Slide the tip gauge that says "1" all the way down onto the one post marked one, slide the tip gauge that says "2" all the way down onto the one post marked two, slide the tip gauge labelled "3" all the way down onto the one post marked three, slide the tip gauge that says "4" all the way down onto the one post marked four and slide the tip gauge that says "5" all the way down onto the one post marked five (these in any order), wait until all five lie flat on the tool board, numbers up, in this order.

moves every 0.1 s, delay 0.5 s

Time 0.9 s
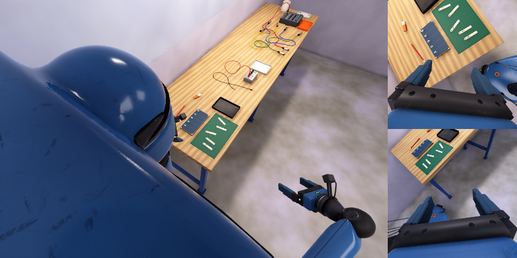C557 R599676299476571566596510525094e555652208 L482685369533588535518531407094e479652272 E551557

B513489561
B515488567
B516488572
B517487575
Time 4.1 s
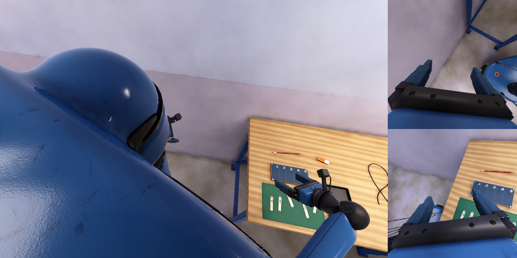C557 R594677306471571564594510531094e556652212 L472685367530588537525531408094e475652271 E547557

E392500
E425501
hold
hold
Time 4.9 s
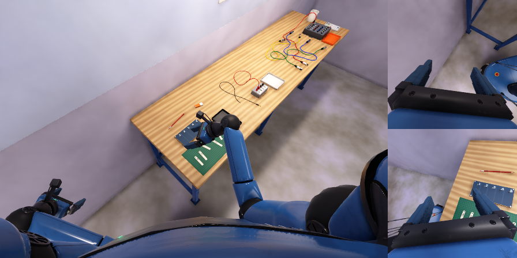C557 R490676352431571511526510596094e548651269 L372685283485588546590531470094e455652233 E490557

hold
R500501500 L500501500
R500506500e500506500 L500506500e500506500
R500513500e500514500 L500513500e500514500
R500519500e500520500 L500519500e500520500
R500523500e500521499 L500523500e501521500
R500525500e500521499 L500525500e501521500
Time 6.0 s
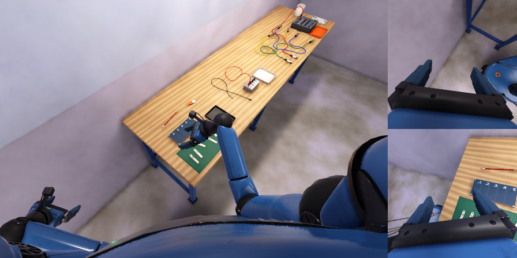C557 R488677352430571510524510597094e547650270 L371686281484588546591531472094e455651232 E489557

R500519500e500520500 L500518499e500520500
R500519500e500520500 L500519500e500520500
R500520500e500520500 L500520500e500520500
R500519500e500520500 L500519500e500520500
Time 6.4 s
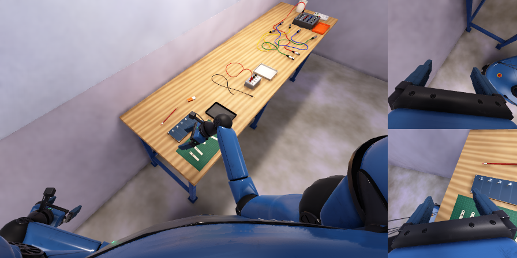C557 R488678352430571510524510597094e547650269 L371687281484588546591531472094e455651232 E489557

R500517500e500520500 L500517500e500520500
R500512500e500519501 L500512500e499520500
R500505500e500511501 L500505500e499511500
L500501500
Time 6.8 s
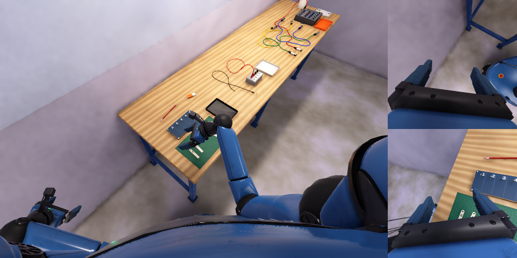C557 R488678352430571510524510597094e547651269 L371687281484588546591531472094e455652232 E489557

hold
hold
hold
R502503500499502499460
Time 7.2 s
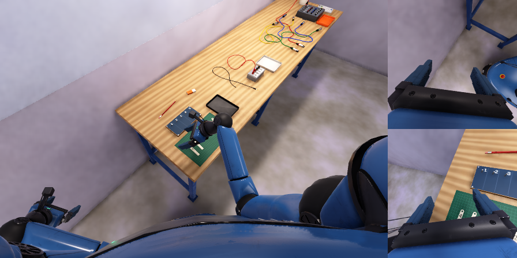C557 R488676352430571510524510597094e547651270 L371685281484588546591531472094e455651232 E489557

R504507501499504497460
R507511502498508495460
R510514503497511494460
R512516504497513492460
R514517505497515491472
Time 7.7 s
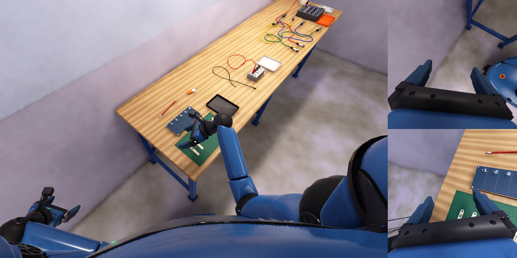C557 R488676352430571510524510597094e547651270 L371685281484588546591531472094e454652232 E489557

R516517505498516491500
R518516504499516491500
R518514504499515492500
R517512504500515493500
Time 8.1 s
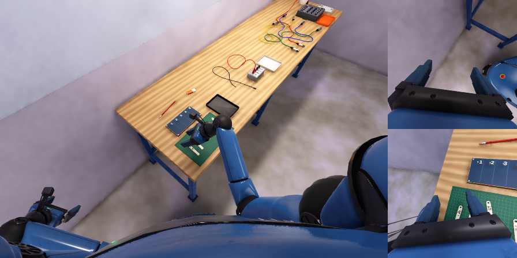C557 R492682353438577516537511592048e547652267 L371685281484588546591531472094e454652232 E489557

R516511503501513493500
R512507503501510495500
R508504502501507497500
R505502501500504498500
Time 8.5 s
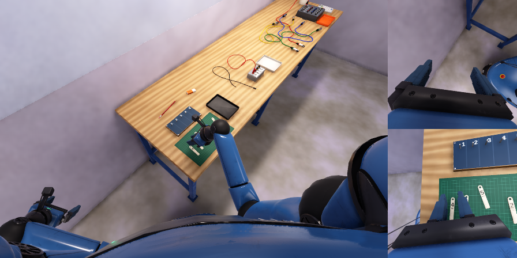C557 R499689355454585526559507580027e548652263 L371685281484588546591531472094e455652232 E489557

R502501500500502499500
hold
R500500500
hold
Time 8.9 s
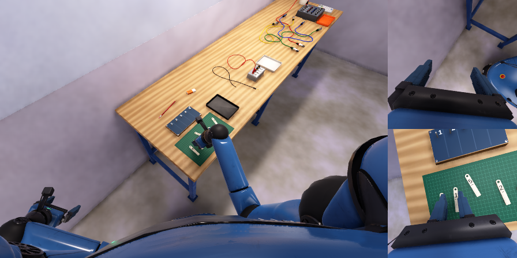C557 R504693356466588533572502569027e549652261 L371685281484588546591531472094e454652232 E489557

hold
hold
hold
R501506500
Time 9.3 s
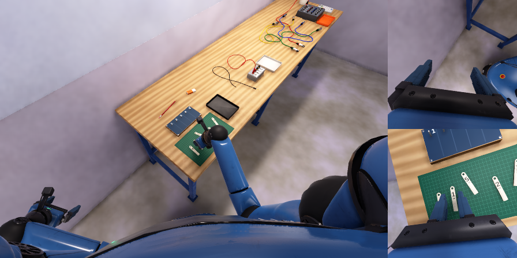C557 R506694356469588535575500566027e549653260 L371685281484588546591531472094e454652232 E489557

R501511500
R501512500
R500510500
R500507500
R500503500
R500501500
R500500500500500499472
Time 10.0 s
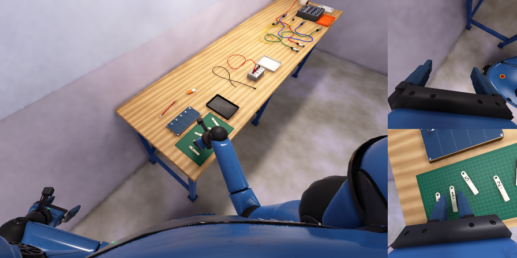C557 R506696356469588535575500566027e549653260 L371685281484588546591531472094e454652232 E489557

R500500500
hold
hold
hold
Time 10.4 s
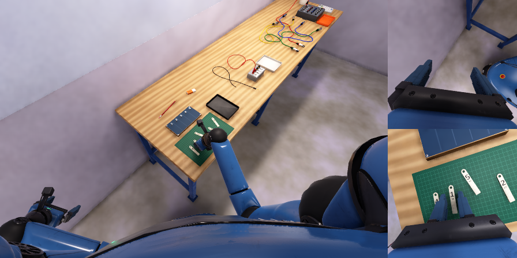C557 R506699357469588535575500566027e549653260 L371685281484588546591531472094e454652232 E489557

hold
R500499500
R498493502
R494485505
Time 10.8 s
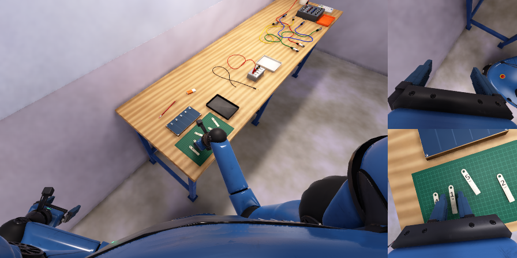C557 R506699357469589535575500566017e549653260 L371685281484588546591531472094e455652232 E489557

R486480510500498500500
R478479516500497500500
R469483523500497500500
R463488528500496501500
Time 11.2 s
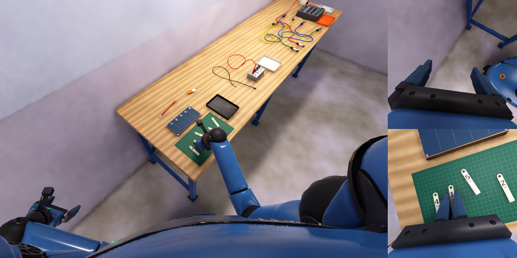C557 R506699357470589535575500566011e549653260 L371685281484588546591531472094e454652232 E489557

R460494530500496500500
R461498529500496500500
R467500524500497500500
R474502518500497501500
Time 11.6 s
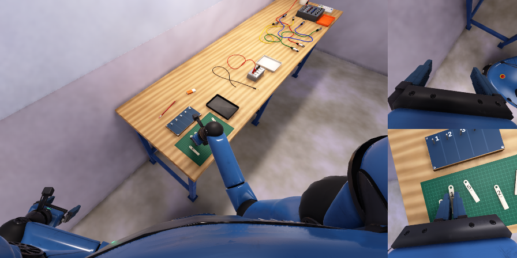C557 R500692361469589534573499568011e546652267 L371685281484588546591531472094e454652232 E489557

R483504512
R491505507
R497505503
R499504501
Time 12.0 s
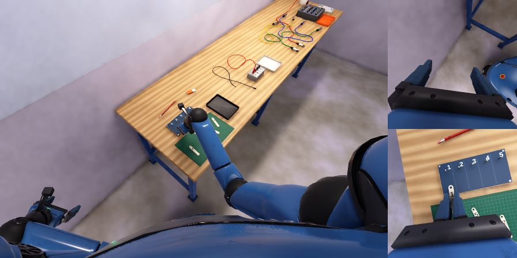C557 R483689374467589532569500572011e537647283 L371685281484588546591531472094e455652232 E489557

R500503501
hold
R500500500
hold
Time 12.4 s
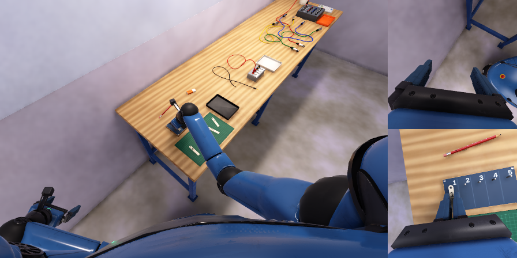C557 R475690380465589531567500574011e532643291 L371685281484588546591531472094e455652232 E489557

hold
hold
hold
R500502499
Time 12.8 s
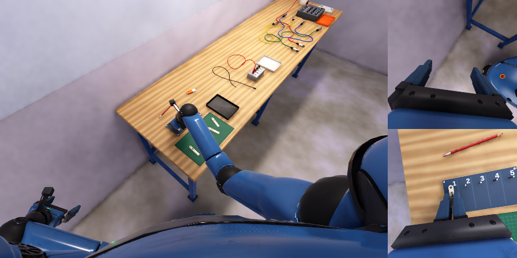C557 R475692380465588531567500574011e532643291 L371685281484588546591531472094e455652232 E489557

R499504499
R499505499
R500504500
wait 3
R500504500
